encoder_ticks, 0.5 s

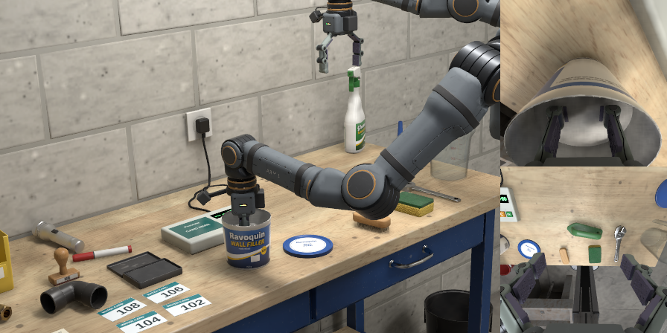R joints 103 -24 3 5 -105 24, 626 33 1252, -1 0 -100, 0 -100 0, 106. L joints 20 38 77 36 -99 -136, 498 465 929, 0 0 -100, 79 -61 0, 29. Torso joints 818. Camera -772 1432 1643, 75 -58 -31, -63 -78 -5
3216,1780,2083,2107,857,2325,106,2275,2482,2922,2460,918,504,29,818

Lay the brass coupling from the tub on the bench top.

3221,1781,2074,2110,861,2325,106,2288,2511,2969,2488,867,527,18,818
